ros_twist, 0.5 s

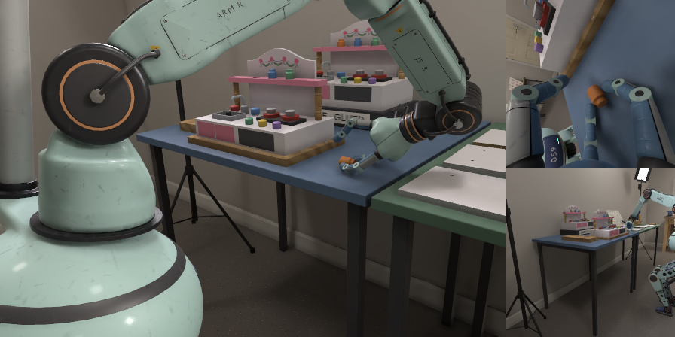R 479 -35 787, -5 86 -50, 4 -50 -87, 52, tips 0 -45 147, 24 14 147, -25 15 147. Base. Camera -242 -501 1060, 64 70 -32, 72 -69 -7

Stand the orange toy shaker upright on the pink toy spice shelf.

twist: {linear: {x: 0.000, y: 0.000, z: -0.004}, angular: {x: 0.00, y: 0.00, z: 0.00}}
gripper: {position: 0.050}
thumb: {thumb_x: 0.000, thumb_y: 0.000, thumb_z: 0.000}
index: {index_x: -0.004, index_y: -0.002, index_z: 0.001}
middle: {middle_x: 0.005, middle_y: -0.003, middle_z: 0.001}
cmd_vel: {linear: {x: 0.000, y: 0.000}, angular: {z: 0.000}}
